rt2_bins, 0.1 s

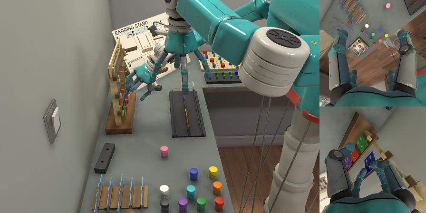R 603 -265 184, 66 -7 -75, 74 -15 66, 56, tips 0 -58 123, 0 0 118, 0 12 123, -30 0 123. L 457 120 428, 0 0 -100, 1 -100 0, 126, tips 0 73 123, 73 0 123, 0 -73 123, -73 0 123. Base. Camera 559 861 812, -5 -84 -54, -100 8 -3

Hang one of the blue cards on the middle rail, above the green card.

0 130 128 127 127 126 128 172 128 128 128 128 128 128 128 128 128 128 128 128 128 128 128 128 128 128 0 128 128 128 128 128 128 128 128 128 128 128 128 128 128 128
